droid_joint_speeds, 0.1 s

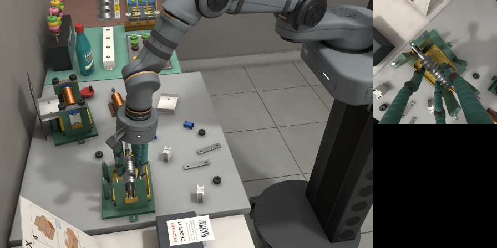R joints 0 -19 66 78 -13 32 104, 682 146 70, 16 1 -99, 99 1 16, 52. Torso joints 804. Base. Camera 649 866 821, -12 -76 -64, -99 16 0

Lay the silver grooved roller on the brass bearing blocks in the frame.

[0.02, -0.02, 0.04, 0.02, 0.09, -0.09, -0.02, 0.49, -0.001, 0.000, 0.000, 0.00]
